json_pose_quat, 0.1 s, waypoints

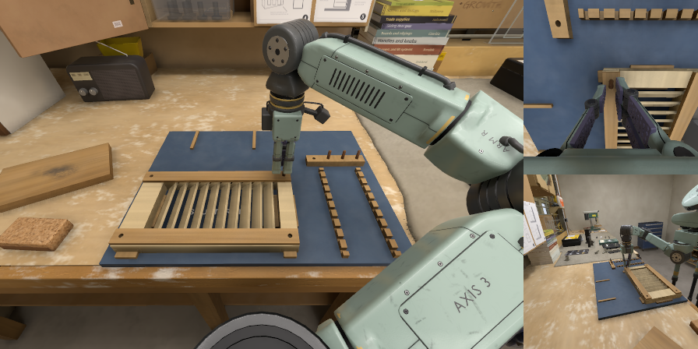R 633 -47 89, 0 0 -100, -100 0 0, 16. Base. Head 0 44. Camera 238 0 433, 72 0 -69, 0 -100 0
{"arm": {"position": [0.633, -0.047, 0.089], "rotation": [0.001, 0.708, -0.706, 0.001], "gripper": 0.016}, "base": [0.000, 0.000, 0.000], "head": [0.001, 0.767]}

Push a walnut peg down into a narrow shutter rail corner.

{"arm": {"position": [0.631, -0.050, 0.097], "rotation": [0.002, 0.708, -0.706, 0.000], "gripper": 0.000}, "head": [0.002, 0.767]}
